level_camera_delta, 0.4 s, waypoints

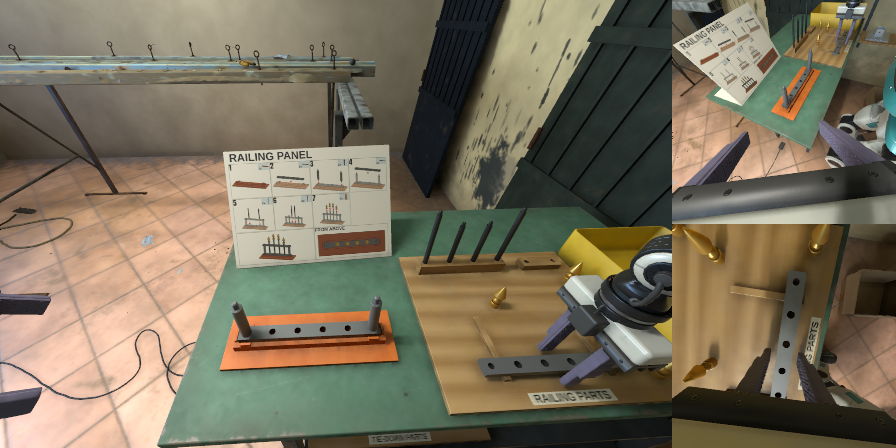R 404 490 211, 0 100 0, 5 0 -100, 48. L -353 296 144, 56 71 43, 61 0 -79, 128. Base. Camera 527, 0 63 78, 100 0 0

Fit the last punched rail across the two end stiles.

R500500500500500500452 L500500500 B500500500
